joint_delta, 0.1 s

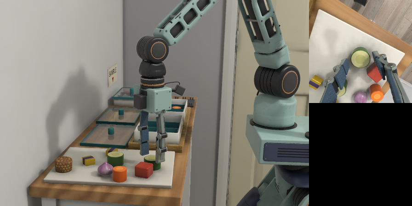R joints -36 22 -3 109 2 49 -9, 408 250 60, -1 0 -100, -66 75 1, 60. Torso joints 325. Base. Camera 333 1313 459, 6 -97 -24, -100 -7 1

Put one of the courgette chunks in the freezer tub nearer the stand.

R501505501505500489499500
